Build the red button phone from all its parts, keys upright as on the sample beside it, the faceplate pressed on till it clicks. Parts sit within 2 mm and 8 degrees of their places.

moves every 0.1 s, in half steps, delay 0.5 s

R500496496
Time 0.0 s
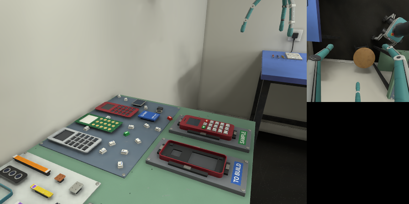C525 R611522452500600500422500437175t500404700i583548700m417548700e690462414

hold
Re504506498
Re502510500
R500496498e502520500
Re500524502
Re498532504
Re498538504
Re496542506
R500494496e494546508
Re494546508
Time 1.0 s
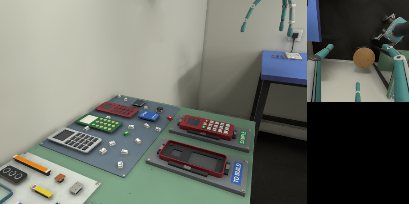C525 R611522452500600500422500437175t500404700i583548700m417548700e690465414

Re492550510
Re490550510
R498498496e490548510
Re490544510
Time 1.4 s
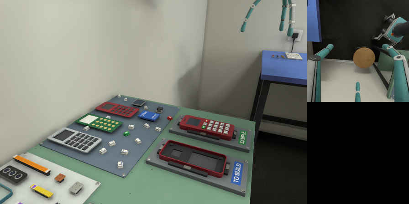C525 R611522452500600500422500437175t500404700i583548700m417548700e689471415

Re492540510
Re491542512
Re492538510
R500498498e494530508
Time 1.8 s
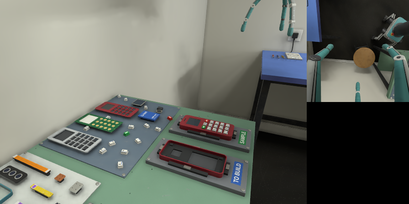C525 R611521452500600500422500437175t500404700i583548700m417548700e687478417

R500498496e498518504
hold
hold
hold
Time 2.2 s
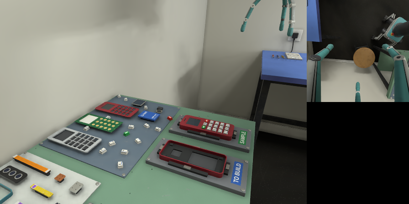C525 R611522452500600500422500437175t500404700i583548700m417548700e686484419

hold
B500501500
B496508500
B491517500
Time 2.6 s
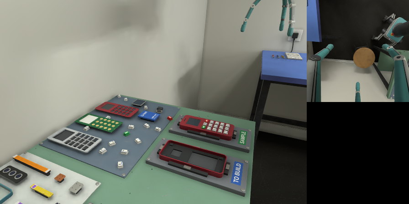C525 R611522452500600500422500437175t500404700i583548700m417548700e685487420

B489523500
B492519500
hold
hold
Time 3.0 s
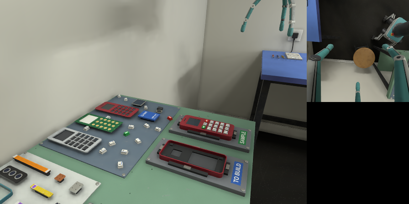C525 R611522452500600499422500437175t500404700i583548700m417548700e684487419

hold
hold
hold
hold
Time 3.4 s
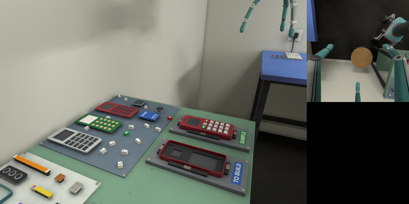C525 R605521443501600500422501437175t500404700i583548700m417548700e680487412

hold
hold
hold
hold
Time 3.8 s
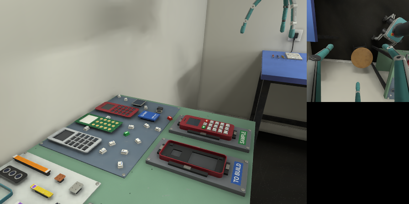C525 R609522445500600499422499437175t500404700i583548700m417548700e682487412

R500498498
hold
hold
hold
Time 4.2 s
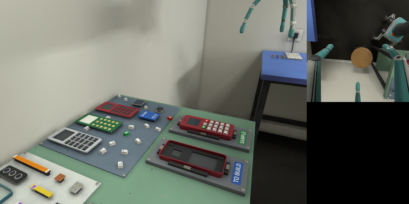C525 R608522445500600500422500437175t500404700i583548700m417548700e681487413

hold
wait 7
R490492490t500503500i498499500m502499500
R473488481500498500500t500508500i493496500m507496500e486494509
R442490465500488500500t500512500i490494500m510494500e467490520
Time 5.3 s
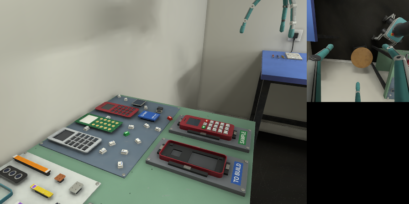C525 R608522445500600500422500437175t500404700i583548700m417548700e681487413

R409500448502474502500t500511500i490495500m510495500e455488526
R383512431502456502500t500511500i491495500m509495500e439482533
R364524422502442502500t500511500i491495500m509495500e424484538
R356532417502434502500t500511500i491494500m509494500e410488540
R354538415502430504500t500511500i491494500m509494500e402492539
R356542415502428504500t500511500i491494500m509494500e396496535
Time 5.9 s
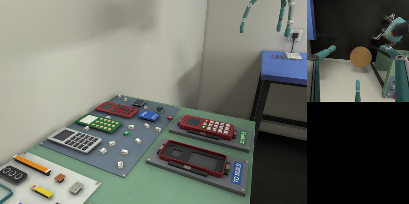C525 R601521441500600500425500434154t500417700i572542700m428542700e677485415

R356544417502428504500t500511500i490495500m510495500
R358546417504428504500t500511500i490495500m510495500
R356550417504428504500t500511500i490495500m510495500
R358554417504428504500t500511500i490494500m510494500
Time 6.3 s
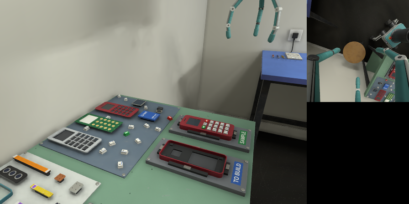C525 R577526428499600501454500411123t500433700i559534700m441534700e663483422

R358556417504428504500t500512499i490494500m510494500
R360560417504428504500t500512488i490494493m510494493
R360562419506428502500t500512478i490494483m510494483
R362566420506428502500t500510472i490494473m510494473
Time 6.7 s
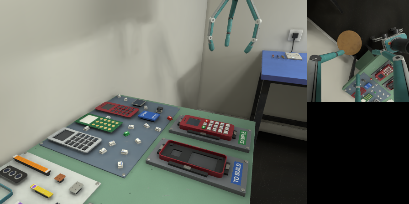C525 R557533418497600502487502401097t500446700i548528700m452528700e644484427

R364568420506428502500t500504498i495497498m505497498e371526478
R366574420506428504500t500512496i485491493m515491493e374528470
R368578422506428504500t500502493i498499489m502499489
R372588426508428504500t500507492i491495491m509495491
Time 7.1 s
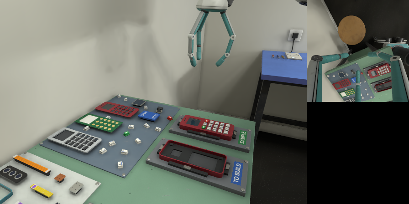C525 R535542406495600502525504403063t500464687i533519691m467519691e622488427

R381596430508430504500t500513491i485491491m515491491
R401596443508436502500t500498500i502501495m498501495
R426590455506444502500t500490499i511507496m489506496
R455572472504460502500i515509500m485509500
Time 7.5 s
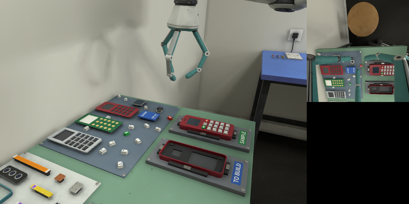C525 R514554394494600503560506420033t500475673i519511675m481511675e600492423

R477552483502474502500t500496499
R492530492
hold
hold
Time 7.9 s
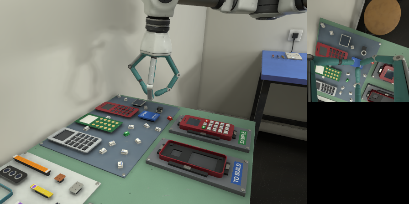C525 R497568385492600504584509446035t500474669i520511667m480511667e585498416

hold
hold
hold
hold
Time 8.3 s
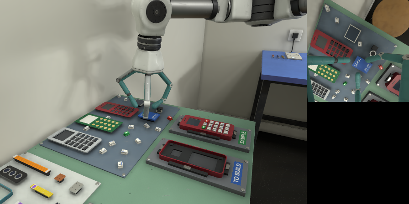C525 R494575383491600504589510456048t500470668i526515668m474515668e583501414

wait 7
R498498496
R498496494
hold
hold
hold
hold
R500506498
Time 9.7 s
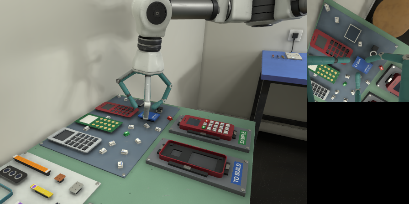C525 R494575383491600504589510456048t500470668i526515668m474515668e583501414

R500514496502500502500
R500518498
R500514496t500503500i498499500m502499500
R500508498t500505500i496497500m504498500
R502504496t500505500i496497500m504497500
Rt500501500i499499500m501499500
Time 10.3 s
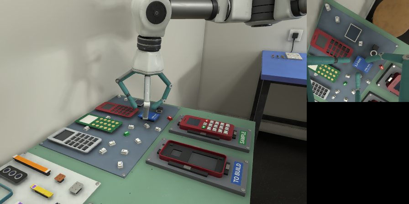C525 R494575383491599504589510456048t500470668i526515668m474515668e582502414

Rt500502498i496498498m504498498
Rt500502498
hold
R500498498
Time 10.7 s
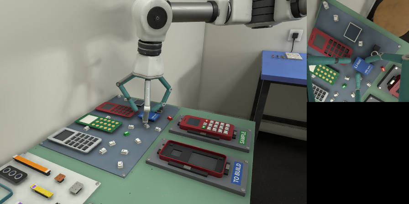C525 R494578383490599505589511456041t500474668i524513668m476514668e583503414

hold
hold
R500490498
R500484496
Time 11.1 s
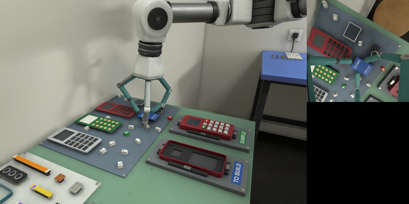C525 R494578383490599505589511456038t500477666i524512667m476512667e583503414

R505476486500500498500
R517472471498500496500
R533470440498500492500
R552470411497500488500
R565472389497500484500
R570478379495500482500
R572484374495500482500
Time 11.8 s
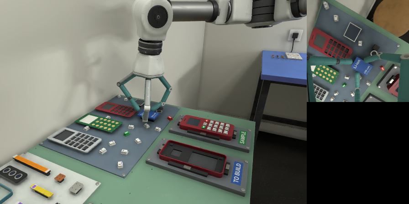C525 R494576382491599505589511456038t500477666i524512667m476512667e582502414

R574490372495500482500
R574496372495500480500
R572500374495500482500
R565506389495500482500
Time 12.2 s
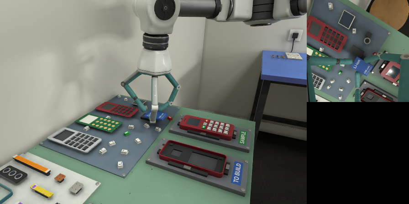C525 R502572369496600504590505456038t500477666i524512667m476512667e580501413

R556512407495500484500
R539516434
R524516457
R513512477
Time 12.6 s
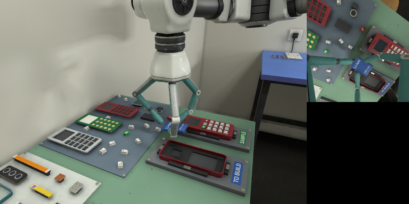C525 R514571350505600501590496456038t500477666i524512667m476512667e574503409

hold
hold
hold
hold
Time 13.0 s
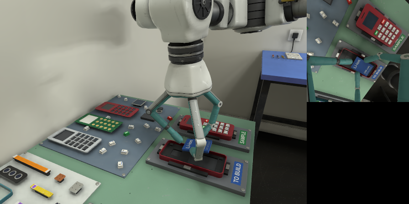C525 R523573336513599499589488456038t500477666i524512667m476512667e570506404

hold
hold
hold
hold
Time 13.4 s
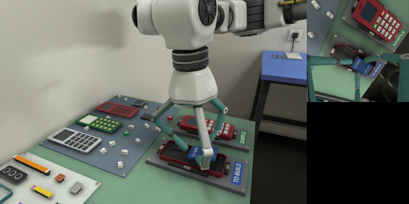C525 R524574334513599498589487456038t500477666i524512667m476512667e570507404

R502504498500502498500
R504510498
R504514498
R502514498
R498508498
R496504496
R494500496
R494500494
hold
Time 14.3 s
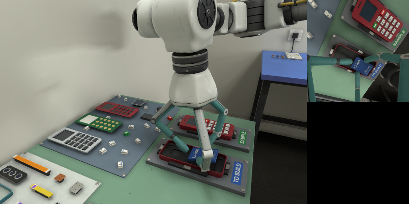C525 R524575334514599498588486455038t500477666i524512667m476512667e570508404

hold
R496498498t500499501i497500499m502500499
Rt500496501i500502500m499501500
R494498498t500494501i501503500m498502500
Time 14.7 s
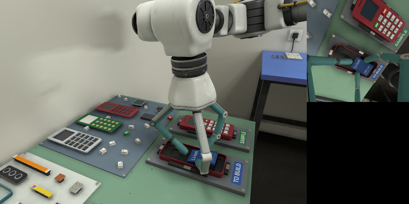C525 R524576334514599498588486455038t500477666i524512667m476512667e570508404

R496498498t500495501i502502500m497502501
hold
hold
hold
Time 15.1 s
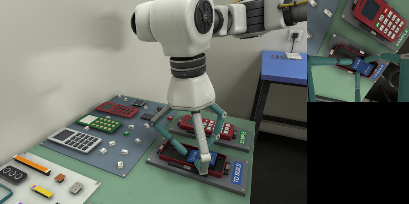C525 R523576334514599498588486455039t500476666i524513667m477513667e569508404

R500494498
R502488498
R506478496m499501500
R514470491
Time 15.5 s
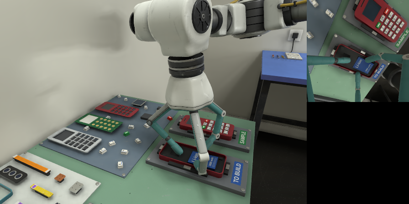C525 R523576334514599498588486455047t500470667i526515667m475515667e569508403

R537468478498500500500
R561470467494500500500
R570486463492500500500m501500500
R565504467492502498500
R545516476
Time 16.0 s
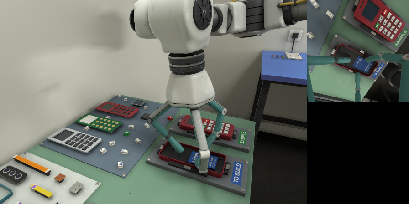C525 R523574334514599498588486455047t500470667i526515667m474515668e569507404

R525520485
R512520491
R504518496
R500514496
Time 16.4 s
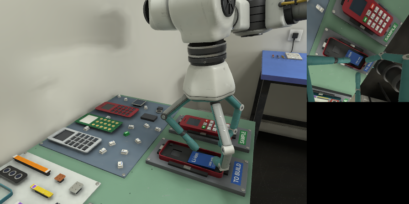C525 R533571329514599495588486456047t500470667i526515667m474515668e572508406

R500510498
R498506498
hold
R496502500
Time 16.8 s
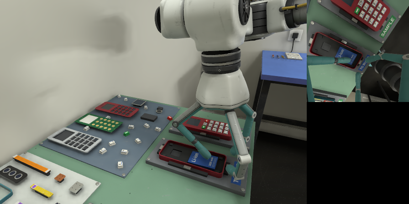C525 R536574327514599493588484455047t500470667i526515667m474515668e573511406

R496500500
hold
hold
R500490498
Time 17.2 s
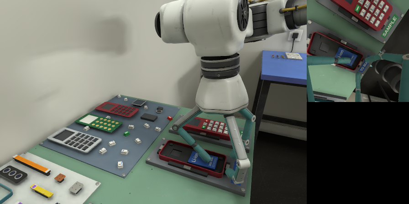C525 R536576327514599493588484455047t500471667i526515667m474515668e573511406

R500484498
hold
hold
hold
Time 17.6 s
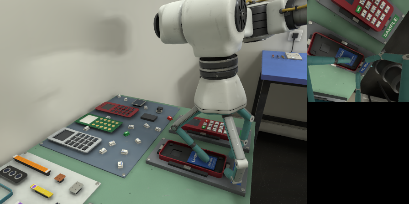C525 R535576327514599493588484455047t500470667i526515667m474515668e574511406

hold
hold
hold
hold
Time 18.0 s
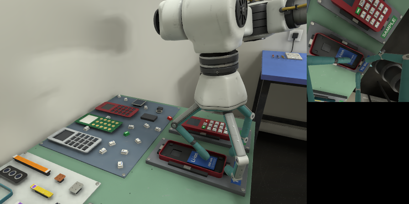C525 R535574327514599493588484455047t500470667i526515667m474515668e573511406

R500490498
R498480500500498500500t500503500i498499500m502498500
R493474514498490502500t500505500i493496500m504497500
R482474535496474504500t500505500i495497500m504497500
R463480574494442508500t500505500i496498500m504497500
R445484611493408512500t500505500i496498500m504498500
R433492639493384514500t500501500i499499500m501499500
R427498652493370516500t500503498i495497498m504498498
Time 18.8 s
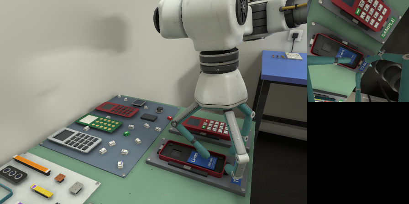C525 R535573328515599493588484456044t500472667i525514667m475514668e573509406

R425506658493364516500t500501500i499499500m501500500
R425510658495362516500t500503499i497498499m504498499
R425516658497362514500t500500501i501501501m500500501
R429518654499364514500
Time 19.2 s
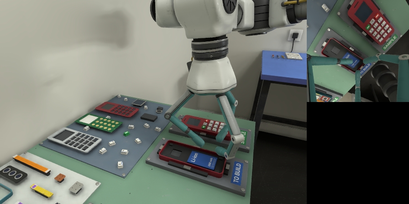C525 R529570339512599494598487486030t500479667i518511667m481511667e579505412

R436522637501374512500
R447524615503392512500
R462524580502422508500
R474522551502450506500
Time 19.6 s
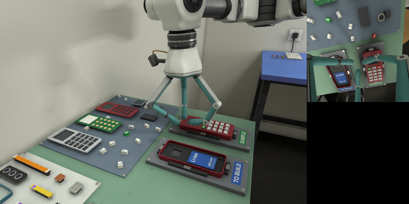C525 R518571364507600497584496553025t500481666i516509667m484510667e587500417

R487516527
R494508510502488502500
hold
hold
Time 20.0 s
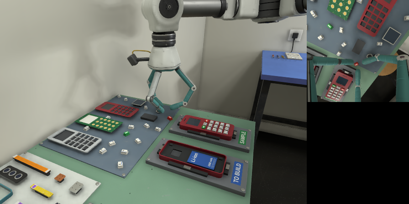C525 R507575387502600499531500595027t500480667i517510667m483510667e589499418

hold
hold
hold
hold
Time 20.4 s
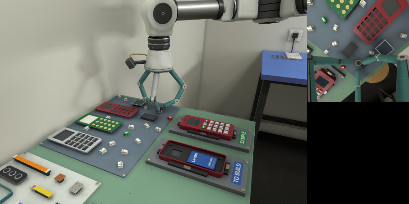C525 R505577390500600500520500598027t500480667i517510667m483510667e589500418

hold
R500508498
R500516496
R500520496
R500516496t500502500i498499500m502499500
Rt500505500i496497500m504498500
Rm504498500
Rt500505500i496498500m504498500
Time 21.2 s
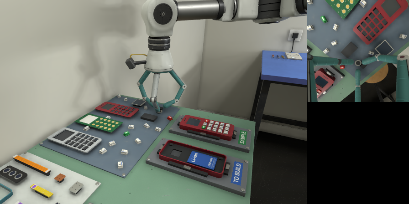C525 R505578390500600500520500598027t500480667i517510667m483510667e589500418

R500498498t500505500i496498500m504497500
Rt500505500i500501500m499500500
Rt500500499i498499499m502499499
Rt500500499m503499498
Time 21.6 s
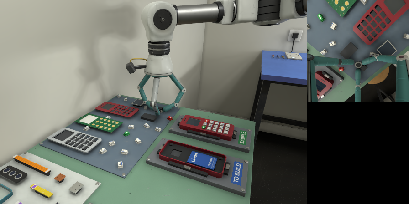C525 R505580390500600500520500598020t500484667i514508667m486509667e589501418

hold
Rm502499499
hold
hold
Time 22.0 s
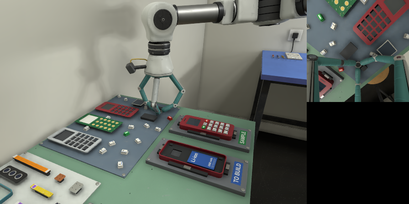C525 R505580390500600500520500598015t500489668i513508668m487508668e589501418

R500492498
R502484494
R503476482502496502500
R506468462504490502500t500501500
R512464421510478502500
R516464381514466503500
